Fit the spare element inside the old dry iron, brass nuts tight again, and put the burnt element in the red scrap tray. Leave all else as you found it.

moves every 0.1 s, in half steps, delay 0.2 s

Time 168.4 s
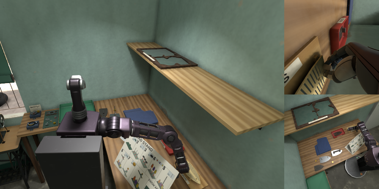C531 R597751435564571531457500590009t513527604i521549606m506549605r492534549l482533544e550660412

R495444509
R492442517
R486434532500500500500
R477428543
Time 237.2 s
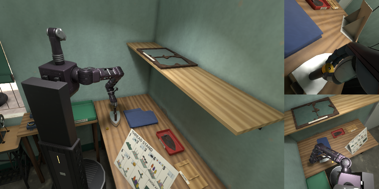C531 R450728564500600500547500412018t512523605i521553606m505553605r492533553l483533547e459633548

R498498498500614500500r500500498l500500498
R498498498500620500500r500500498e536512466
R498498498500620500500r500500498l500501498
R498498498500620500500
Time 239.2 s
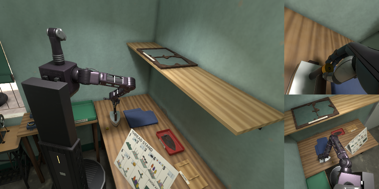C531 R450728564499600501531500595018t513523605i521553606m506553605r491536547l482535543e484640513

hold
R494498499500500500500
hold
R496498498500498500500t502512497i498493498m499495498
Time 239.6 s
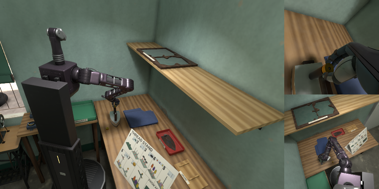C531 R450728564500600500552500585017t513523605i521553606m506553605r491536547l482535543e483642515

R496498498500492500500t501504499i499498499m500498499
R496498498502484500500t500499500i500501500m500501500
R496498498502464500500t500497500i500503500m501503500
R496498498500442500500t500495500i500504500m500505500
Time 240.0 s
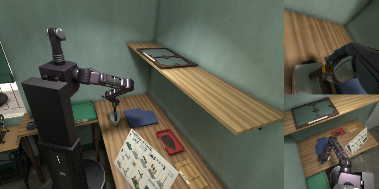C531 R450728564500600501549500587020t513522605i521554606m505554605r491536547l482535543e483641514

R496498498500414500500t500493499i500509499m500508499r500500501l501498502
R498498500500394500500t500496499i499506499m500507499r500498505l500499502e518458482
R500500500502382500500t500499500i499503500m500503500r500499504l500498505
R500500500502380500500m500499501l500499503
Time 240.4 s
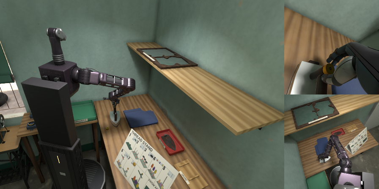C531 R450728564499600500498500600033t513516604i521562605m505562605r491535549l482534544e487636509

R498498500500380500500i500499500r500500502
R498498500500380500500l501500501
R498496502500380500500r500500502l501500501e480502549
R498498500500380500500l500500501e475522543
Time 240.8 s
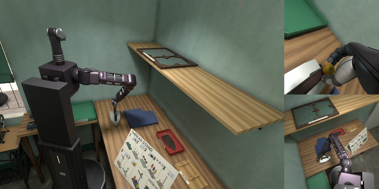C531 R450728564499600501425499567032t513517605i520561605m505561606r491534552l482533547e486630516

R500500496498380498500r500500502l500500501e469534546
R500500496498380498500l500500501
R498500496498380498500l500500501
R496498500500382500500r500500501l500500501
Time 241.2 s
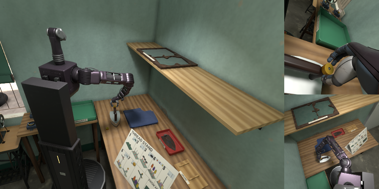C531 R450728564499600501400499491032t513517605i520561605m505561606r491534554l482533549e480635525

R494498501500380500500
R494498499500382498500
R494498499500380498500
R496498498500380498500
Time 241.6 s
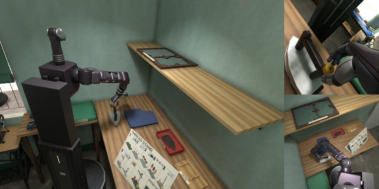C531 R450728564499600500438500421032t513517605i520561605m505561606r491534555l482533550e469637538

R496500498500382500500e455482544
R496500498500382500500
R496498498500396498500
R496498498500414498500
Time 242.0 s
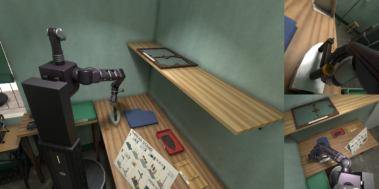C531 R450728564499600500515500401032t513517605i520561605m505561606r491534555l482533550e460634547

R496498498500450500500
R498498498500480500500
hold
hold
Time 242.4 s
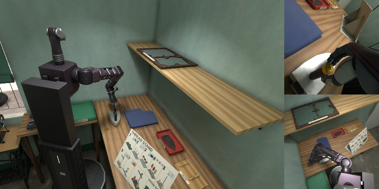C531 R450727564500600500553500415032t513517605i520561605m505561606r491534555l482533550e458632550

hold
Rt500506500i500495500m500494500
hold
R498500498t500506500i500495500m500494500
Rt500505500i500494500m500494500
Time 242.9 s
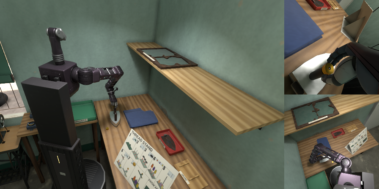C531 R450727564500600500553500415024t513521605i520558605m505557606r491534555l482533550e458632550

Rt500500499i500495500m500499500
Rt500502499i500498500m500498499
Rt500507498i499498499m500496498l501500500
Rt501513497i499496498m500494497r500500497l501500498
R498498498500514500500t501512497
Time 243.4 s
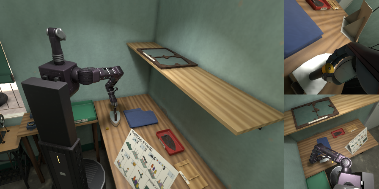C531 R450728564500600500553500415020t513522604i520554606m506555606r491534555l482533550e458632550

R498498498500540500500
R498500498500572500500t501510498m499494498r500500498l501500498
R498500498500598500500r500500498
R498498498500614500500i499495499r500500498l500500498
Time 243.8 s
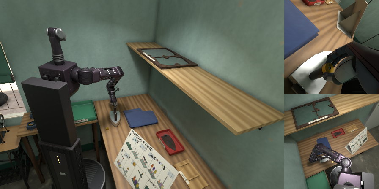C531 R450728564500600500530500405018t513524604i520555605m506554605r491534552l482533547e459634548

R498498498500620500500t501511497r500500498l500500498
R498500496500622500500t501513497i499494499m500493498r500500498
R498500496500620500500t501514496i499494498r500501498l500501498e550502450
R498498496500620502500r500501498
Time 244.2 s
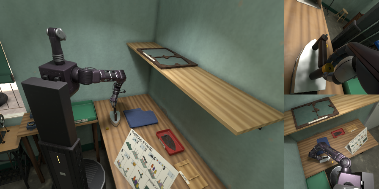C531 R450728564500600500453500412018t513524605i520554605m505554605r492534550l482533545e467637541

R498500498500620502500i499494498
R498500498500620500500t502515496r500501498l500501499
R498500496500620500500
R496498498500620500500
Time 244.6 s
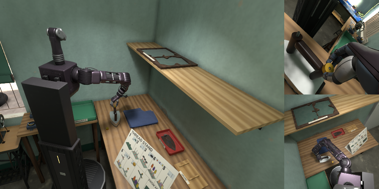C531 R450728564500600500403499476018t512524605i520554605m505554606r492535548l482534543e478636528

R496500498500620500500
R496500498500620500500
R496498498502618500500
R494498501502618502500e508488485
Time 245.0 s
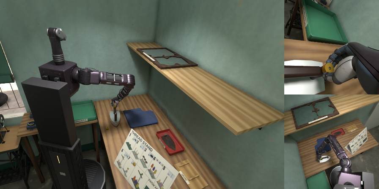C531 R450728564500600500417500555018t512524605i520554605m505554606r492536547l482535543e486632515

R494498501502620502500e506510479
R496500498500620500500e501538474
R496500498498620498500
R496500498498612498500
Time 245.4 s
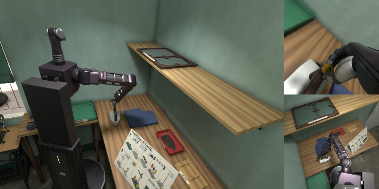C531 R450728564499600501484499599018t512523605i520553605m505553606r492536547l482535543e487633511

R496500498500596500500
R496500498500570500500
R496500498500534500500
hold
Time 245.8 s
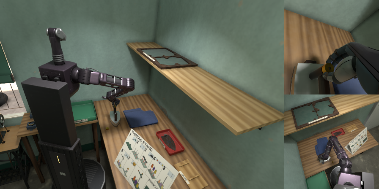C531 R450728564499600501548500587018t513524605i520554605m505554606r492536547l482535543e483641514

hold
R496500500500494498500t501509498i499496499m500495498
R496500500500484500500t500503499i500498499m500498499
R496500500500464500500t500499500i500501500m500501500e511482489
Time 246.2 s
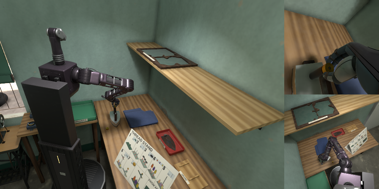C531 R450728564500600500551500586018t513524605i520554605m505554606r492536547l482535543e483642514

R498500500500442500500t500497500i500503500m500503500
R498500500502414500500t500495500i500505500m500505500
R498500498500394500500t500494499i500506500m500507499r500500503l500500502
R500498498500382500500i500504500m500505499r500499503l500499503
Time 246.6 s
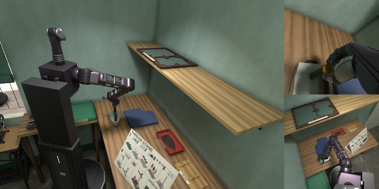C531 R450728564499600500517500598024t513521605i520557605m505558606r492536547l482535543e486638511

R498498500502380500500t500498500m500502500r500499506l501498505
R498498502502378500500l500499503
R498498502500380500500m500499500l500500503e484480552
R498496502500382500500t500501500i499500500r500500502l500500501
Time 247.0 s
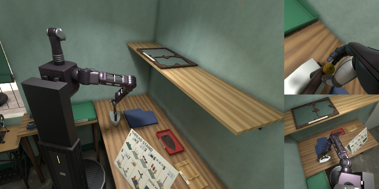C531 R450728564500600501440499580033t512517604i521561605m505562605r492534553l482533547e487631513

R498498498498380500500l501499502e475522543
R498498496498380500500l500500501
R499500494498382498500r500500501l500500501
R498498498500382500500l500500501e452526568
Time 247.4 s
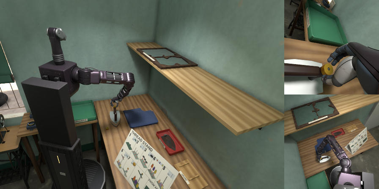C531 R450728564499600501401499511032t513517604i520561605m505561605r492534554l482533549e482633523

R496498500500382500500
R496500498500380498500
R494498499500380498500
R494498499500380498500
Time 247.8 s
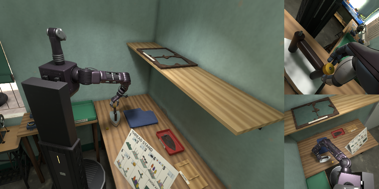C531 R450728564499600501424500435032t513517604i520561605m505561605r492534555l482533550e472637535

R496498498500382498500
R496500498500382500500
R496498498500384500500
R496498498500396498500
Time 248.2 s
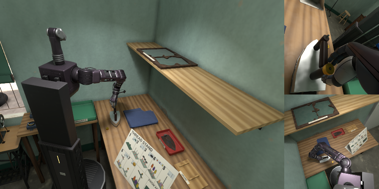C531 R450728564499600500495500400032t513517604i520561605m505561605r492534555l482533550e462636545

R496498498500414498500
R496500498500450500500
R498498498500480500500
hold
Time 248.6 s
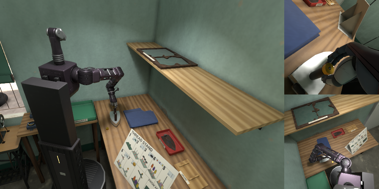C531 R450728564500600500552500414032t513517604i520561605m505561605r492534555l482533550e458633549

hold
hold
Rt500505500i500496500m500495500
hold
R498500498i500496500m500495500
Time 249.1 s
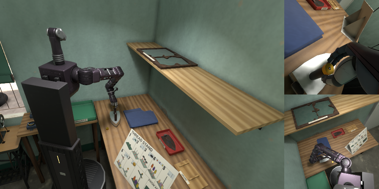C531 R450728564500600500553500415031t513518604i520561605m505561605r492534555l482533550e458633549

Rt500504500i500496500m500495500
Rt500504500i500496500m500495500
Rt500499500i500496500m500497500
Rt500502499i500499499m500499499
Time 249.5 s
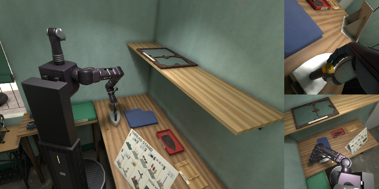C531 R450728564500600500553500415021t513522605i520556605m505555605r492534555l482533550e458633549

Rt501508498i500498499m500497498r500500499l500500499
Rt501514497i499496499m500495498r500500497l501500498
Rt501514496i499495499m500494498
R498498498500514500500i499494499m500493498l501501498
R498498498500540500500r500500498l501500498
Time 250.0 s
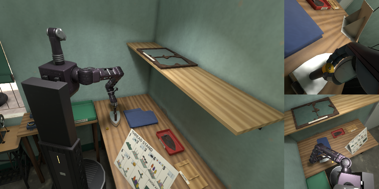C531 R450728564500600500553500415019t513524604i520555605m505554605r492534553l482533549e458633549

R498500498500572500500i499493498r500500498
R500500498500600500500r500500498l500500498
R498500498500614500500
R498500498500620500500i499494498r500500498l500500498e536514464
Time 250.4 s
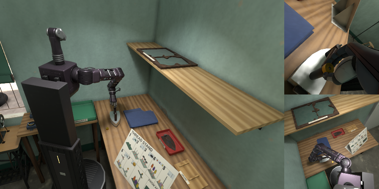C531 R450728564500600500513500401018t513524604i520555605m505554605r492534551l483533546e461636546

R498498498500622500500
R498498498500622500500
R498500498500620500500r500501498l500501499
R498500496500620502500
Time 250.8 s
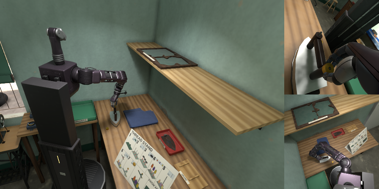C531 R450728564500600500436500423018t512523604i520554605m505554605r492534549l482533545e469638538

R498498498500620502500
R498500498500620500500e553482423
R498500498500620500500
R498500498500620500500t502513497i499495499r499501499l500501499
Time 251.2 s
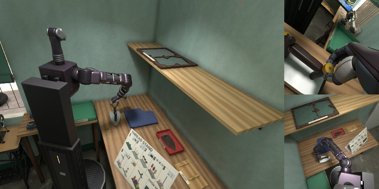C531 R450728564499600500400499495018t512523604i520554605m505554605r492535548l482534544e480636524

R496500498500622500500
R496498498500620500500
R494498501502620500500e509478489
R494498501502622500500e504504485
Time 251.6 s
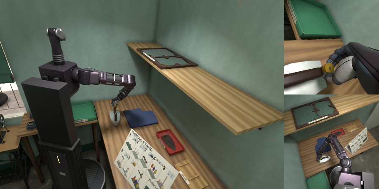C531 R450728564499600500429500570018t512523604i520555605m505554605r491536547l482535543e486631514

R496500498500622500500e501538472
R496500498498622500500
R498500498498612500500
R496500498500596498500
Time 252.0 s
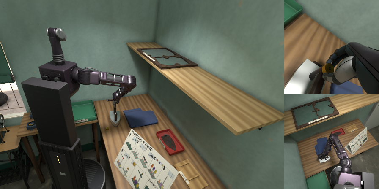C531 R450728564499600501505499600018t513523605i519555605m505554605r491536547l482535543e486636511

R496500498500568498500
R496500498500534498500
R496500500500510500500
hold
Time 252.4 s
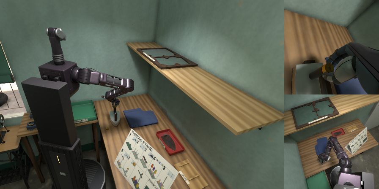C531 R450728564500600500551500586018t513524604i520555605m505554605r491536547l482535543e483642514

hold
hold
R496500500500494500500t501510498i500495499m500495498
R496500498500484500500t500503499i500498499m500498499
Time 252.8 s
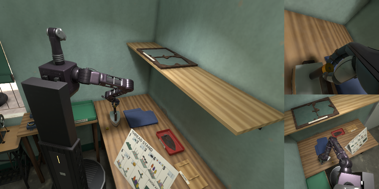C531 R450728564499600501552500585018t513524604i520555605m505554605r491536547l482535543e483642514

R496500500500464500500t500499500i500501500m500501500
R496500500500442500500t500497500i499503500m500503500
R498500500502416500500t500495500i500505500m500505500
R500500498502394500500t500494500i500505500m500507500r500500503l500500502e520458480
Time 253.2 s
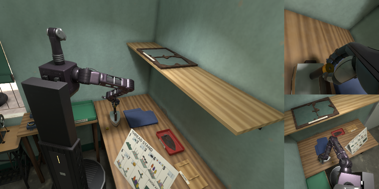C531 R450728564499600500531500595022t513522605i520556605m505556606r491536547l482535543e485640512

R500498498502382500500t500496500m500505500r500499503l500499503
R500498500500380500500t500499500m500502500r500498506l501498505
R500498500500382500500r500499504l500499503
R498498502500380500500r500500503l500500502
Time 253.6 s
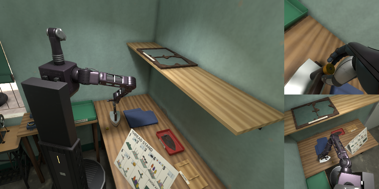C531 R450728563499600501458499591032t513517605i520561605m505562606r491535550l482534546e487633511

R498498500500380500500m500499500r500500502l500500501e479502547
R498498500500380500500r500499502l500500501
R500500496500380498500r500500502l500500501e469530546
R498498498500380498500r500500501l501500501
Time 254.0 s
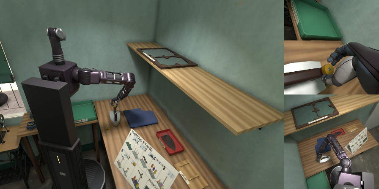C531 R450728564499600501405499531031t513518605i520561605m505561606r491534554l482533548e483632520

R498500498498380498500r500500501
R496498500498382500500
R494498501498380500500l500500501
R496498498500380500500
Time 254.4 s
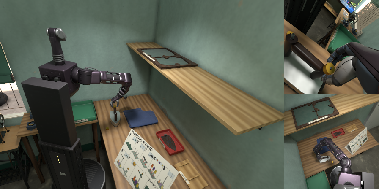C531 R450728564499600500412499452031t513518605i520561605m505561606r491534555l482533549e474637533

R496498498500380498500
R496498498500380498500
R494498499500380500500
R494500499500382500500
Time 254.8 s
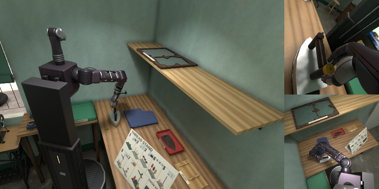C531 R451728564500600500475500403031t513518605i520561605m505561606r491534556l482533550e464637544

R496498498502396500500
R496498498502416500500e479476523
R498498498500450500500
R498500498500480498500
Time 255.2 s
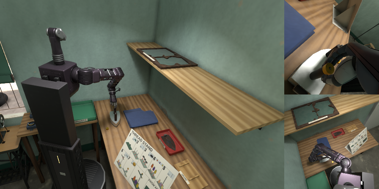C531 R450728564499600500545500411031t513518605i520561605m505561606r491534556l482533550e458633549

R498500498
hold
hold
Rt500505500i500495500m500494500
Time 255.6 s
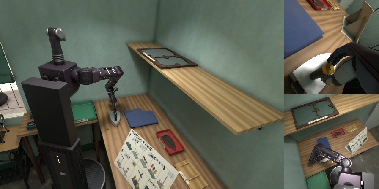C531 R450728564500600500553500415031t513518605i520561605m505561606r491534556l482533550e457632550

hold
Rt500505500i500495500m500494500
Rt500505500i500495500m500494500
Rt499500500i500495500m500499500
Rt500502500i500499500m500498499
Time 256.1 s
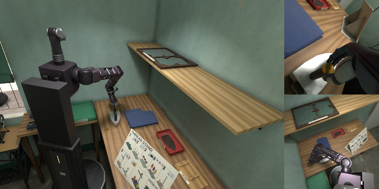C531 R450728564500600500553500415021t513522605i520556605m505555606r491534556l482533550e457632550

Rt501508498i500498499m500496498r500500499l500500499
Rt501513496i499496498m500493497r500500497l501500498
R498498498500514500500t501510497i499496499m500495498
R498498498500540500500t501510498i499495499m499493498l501500498
R498498498500572500500t501510498r500500498l500500498
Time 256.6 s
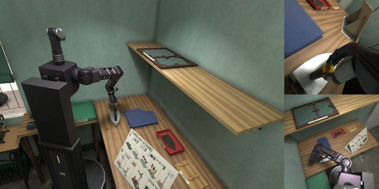C531 R450728564500600500551500414019t513524604i520555605m506555606r491534553l482533548e457632550

R498498498500598500500r500500498
R498498498500614500500t501511497r500500498l500500498
R498500498500618502500t501513496i499494498m500493497r500500498
R498500498500620502500t501514496i499493498r500500498l500501498
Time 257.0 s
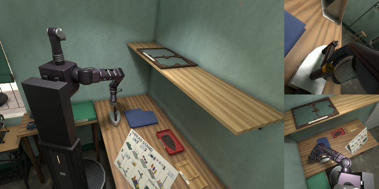C531 R450728564500600500493500400018t513523605i520554605m505554606r492534551l482533546e462636545

R498498498500620500500r500500498
R498498498500622500500m500493497r500501498l500501498e557496439
R498498498500620500500
R498498498500620500500
